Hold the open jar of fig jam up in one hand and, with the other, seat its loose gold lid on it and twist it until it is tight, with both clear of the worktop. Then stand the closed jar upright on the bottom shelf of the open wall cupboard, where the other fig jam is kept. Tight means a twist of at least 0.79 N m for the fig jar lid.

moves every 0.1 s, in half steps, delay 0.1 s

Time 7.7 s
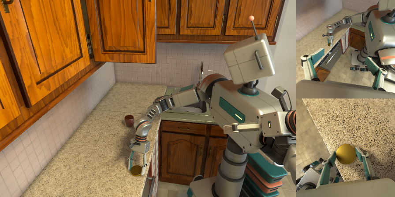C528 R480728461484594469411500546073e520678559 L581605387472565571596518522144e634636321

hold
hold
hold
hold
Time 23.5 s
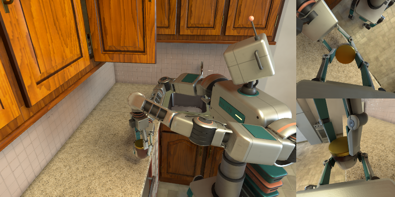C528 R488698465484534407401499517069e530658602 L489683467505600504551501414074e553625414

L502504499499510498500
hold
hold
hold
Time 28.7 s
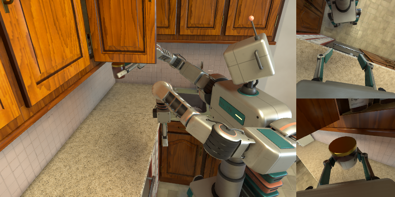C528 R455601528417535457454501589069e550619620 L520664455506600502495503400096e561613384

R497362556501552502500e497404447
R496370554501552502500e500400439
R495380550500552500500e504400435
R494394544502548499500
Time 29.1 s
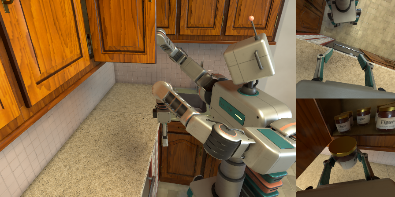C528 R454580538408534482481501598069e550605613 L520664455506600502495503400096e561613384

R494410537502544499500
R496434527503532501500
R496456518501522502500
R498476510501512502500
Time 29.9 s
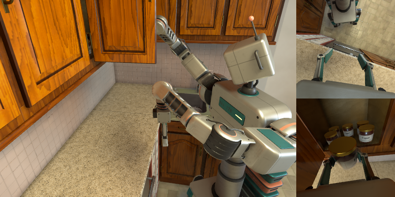C528 R453565544406534506507500600069e551589600 L520664455506600502495503400096e561613384

R487502505502502499500
R469504509502506499500
R442508519502510499500
R418510525502512499500
R405510529500512500500
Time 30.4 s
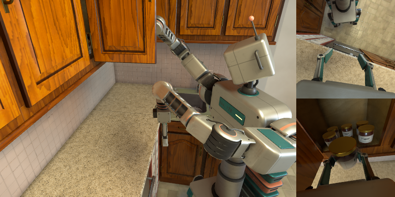C528 R449565546407535509509500600069e549589599 L520664455506600502495503400096e561613384

R398510530501512502500
R398510526
R401508522501506502500
R406508519
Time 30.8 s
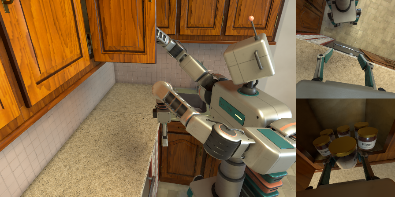C528 R433567550408535515516499599069e543590592 L520664455506600502495503400096e561613384

R413506516
R430506514
R448508509
R465510507
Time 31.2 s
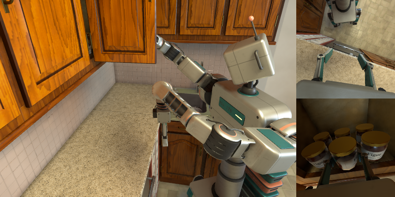C528 R419569553408536516517499599069e537592584 L520664455506600502495503400096e561613384

R477510503
R488512502
R496514500
hold
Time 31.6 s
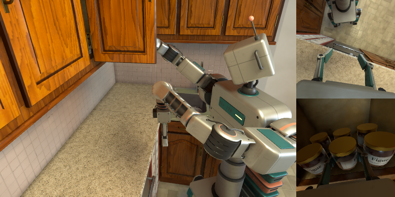C528 R414571554408535516517499599069e535593582 L520664455506600502495503400096e561613384

R500506500500500500516
R500508500
hold
hold
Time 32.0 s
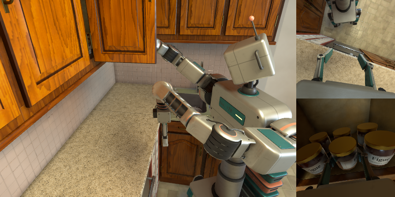C528 R414572554408535516517499599071e534594582 L520664455506600502495503400096e561613384

hold
hold
hold
hold
R512498498
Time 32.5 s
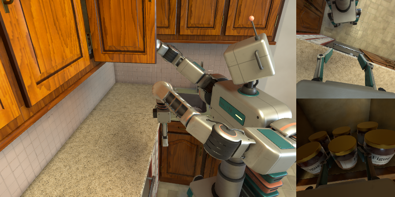C528 R414573554408535516517499599086e534594583 L520664455506600502495503400096e561613384

R531496495
R560492489
R585490485
R605490481
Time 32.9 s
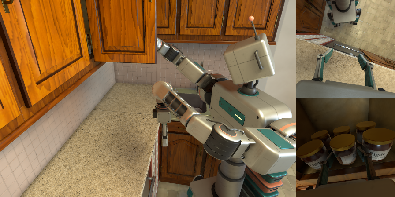C528 R419572553408535516517499599086e536594585 L520664455506600502495503400096e561613384

R618488479
R620488478
R616488480e552474539
R595492484
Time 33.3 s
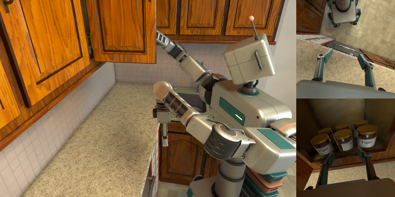C528 R437570550407534516517499599086e543591594 L520664455506600503495503400096e561613383

R575494488
R550496492
R531498495
hold
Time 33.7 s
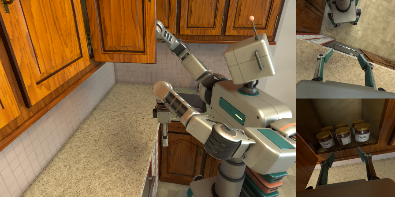C528 R449569548407534516517499599086e549588599 L520664455506600503495503400096e561613384

hold
hold
hold
R500500500
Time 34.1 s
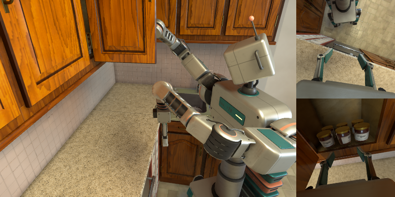C528 R451569548408535516517499599086e550588599 L520664455506600502495503400096e561613384

hold
hold
hold
hold
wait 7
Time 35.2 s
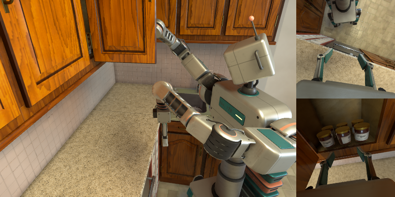C528 R451569548408535516517499599086e550588599 L520664455506600502495503400096e561613384

hold
hold
hold
hold
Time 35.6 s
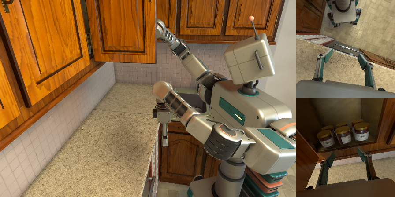C528 R451569548408535516517499599086e550588599 L520664455506600502495503400096e561613384

done
